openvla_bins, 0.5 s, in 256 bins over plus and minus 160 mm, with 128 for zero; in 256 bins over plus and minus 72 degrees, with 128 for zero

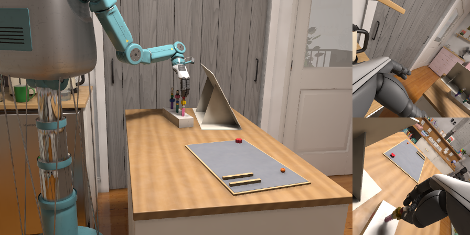R 35 -114 1561, -2 96 27, 22 27 -94, 8, tips 14 36 124, 24 60 125, 6 57 125. L -679 -326 1745, 84 47 -26, -36 12 -93, 96, tips 15 12 123, 21 -106 124, 4 -106 125. Base. Camera 463, 2 -96 -27

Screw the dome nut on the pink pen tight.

128 128 127 129 43 104 44 128 124 128 128 130 128 128 132 128 128 128 128 128 128 128 255 128 128 128 128 128 128 128 128 128 128 128 128
